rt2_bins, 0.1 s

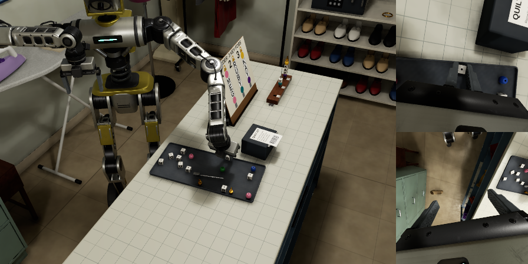R 357 -69 332, 0 0 -100, 0 100 0, 110. L 453 462 36, -39 25 -88, 54 84 0, 17. Base. Camera 1580 311 1113, -77 2 -64, 6 100 -4

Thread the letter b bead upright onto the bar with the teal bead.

0 128 128 128 128 128 128 0 127 133 143 126 125 123 229 128 128 128
